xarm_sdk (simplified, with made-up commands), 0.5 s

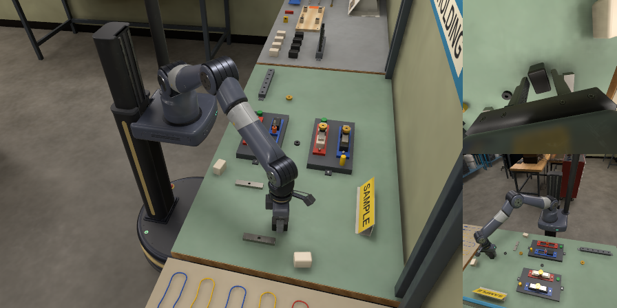R 536 -403 869, 1 -1 -100, 18 -98 1, 48. Base. Camera 631 -1111 1816, -23 70 -67, 96 26 -6
arm.set_servo_cartesian([536.5, -403.2, 868.9, 179.6, -0.3, 10.2])
arm.set_gripper_position(369)
base.move(0.0, 0.0, 0.0)

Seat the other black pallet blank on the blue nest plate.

arm.set_servo_cartesian([536.7, -402.7, 869.0, 179.6, -0.3, 10.2])
arm.set_gripper_position(170)
base.move(0.1, -0.1, 0.0)
